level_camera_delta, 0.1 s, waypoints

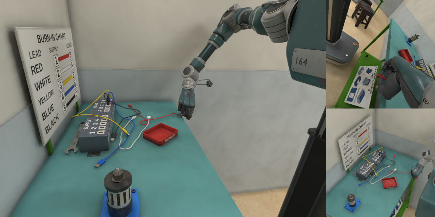R 129 388 810, -13 99 1, -3 1 -100, 0, tips 18 34 106, 20 52 108, 7 45 64, -10 43 57, -22 41 52. Base. Camera 1194, 2 39 92, 100 -4 0

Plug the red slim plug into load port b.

R500500499500499501500t500502498i500496498m500500500r500500500l500500500 B500500501
